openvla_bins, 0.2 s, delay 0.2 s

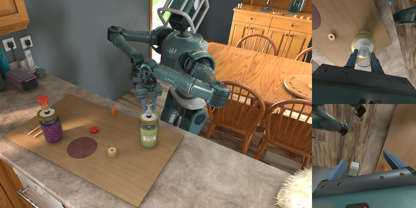R -103 -76 1424, -1 82 57, -10 57 -82, 110. L -33 16 1120, -2 81 58, 96 -14 23, 36. Base. Camera 901, 2 -81 -58

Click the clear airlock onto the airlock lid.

128 128 128 128 128 128 255 128 129 128 127 128 128 177 128 128 128
